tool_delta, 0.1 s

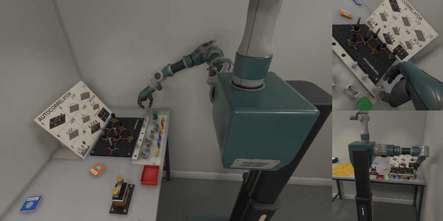R -158 600 919, 0 100 1, -99 0 -17, 26, tips 15 26 124, 24 67 125, 6 68 125, -10 40 66, -22 39 59. Base. Camera 698, -3 57 82, 100 5 0

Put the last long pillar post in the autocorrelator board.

R501500508500500500499t500500500i500499500m500500500r500500500l500500500 B500500500
